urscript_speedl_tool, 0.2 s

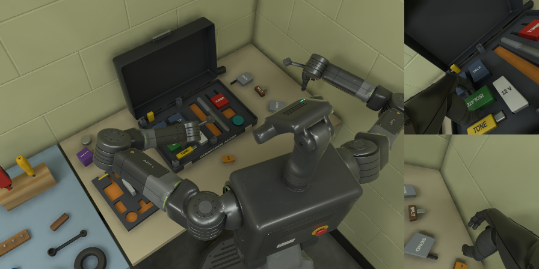R 418 1125 1033, 1 100 -1, 33 0 94, 44, tips 15 17 124, 24 76 125, 7 76 125, -10 40 66, -21 39 59. L -90 1221 816, -1 100 0, 57 1 -82, 35, tips 15 -20 125, 24 -70 125, 6 -70 126, -10 -42 56, -22 -42 51. Base. Camera 1268, 0 82 57, 100 0 0

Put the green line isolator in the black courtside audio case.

speedl(in_tool([0.000, 0.000, 0.000, 0.00, 0.00, 0.00]), a=5) # right
rq_move(140) # right
set_thumb([0.000, 0.000, 0.000]) # right
set_index([0.000, 0.000, 0.000]) # right
set_middle([0.000, 0.000, 0.000]) # right
set_ring([0.000, 0.000, 0.000]) # right
set_little([0.000, 0.000, 0.000]) # right
speedl(in_tool([-0.001, 0.002, -0.001, 0.00, 0.00, 0.00]), a=5) # left
rq_move(153) # left
set_thumb([-0.003, 0.039, 0.004]) # left
set_index([0.001, -0.027, 0.003]) # left
set_middle([0.000, -0.029, 0.005]) # left
set_ring([0.000, 0.000, 0.000]) # left
set_little([0.000, 0.000, 0.000]) # left
set_base([0.000, 0.000, 0.00])
